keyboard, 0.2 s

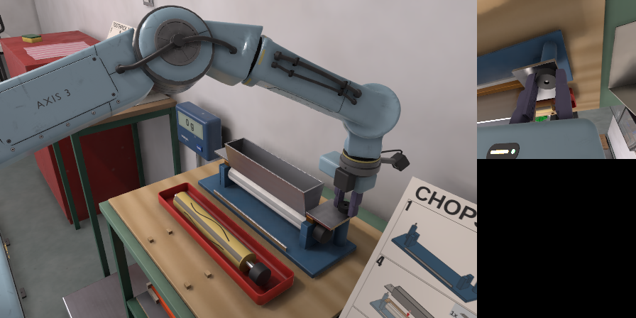R 214 416 556, 0 100 0, 54 0 -84, 25. Base. Camera 533, 0 49 87, 100 -1 0

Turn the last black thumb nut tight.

> a1 s1 e7 x25
